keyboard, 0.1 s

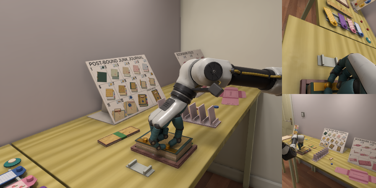R 55 279 473, 1 100 0, -92 0 -38, 2, tips 18 34 106, 19 58 108, 6 43 67, -10 40 60, -21 40 54. Base. Camera 1092, -1 25 97, 100 5 0

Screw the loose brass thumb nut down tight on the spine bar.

> d1 w1 e11 x2
